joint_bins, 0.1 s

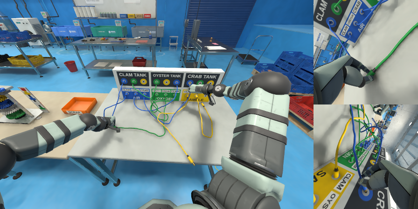R joints 142 43 -37 79 -59 -4 -109, 573 -527 960, 79 -36 -50, 45 89 7, 0, tips 13 33 105, 15 48 106, 5 38 52, -9 35 47. L joints 108 12 56 82 37 13 -45, 618 26 816, 11 7 -99, -90 43 -7, 2, tips 13 -30 104, 13 -50 105, 6 -38 53, -8 -36 46. Torso joints 628. Base. Head -27 41. Camera 130 -40 1369, 67 -34 -66, -45 -89 0

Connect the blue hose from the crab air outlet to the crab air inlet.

129 127 128 126 130 124 134 0 128 128 128 128 128 128 128 128 128 128 128 128 128 128 128 128 128 128 128 0 128 128 128 128 128 128 128 128 128 128 128 128 128 128 128 128 128 128
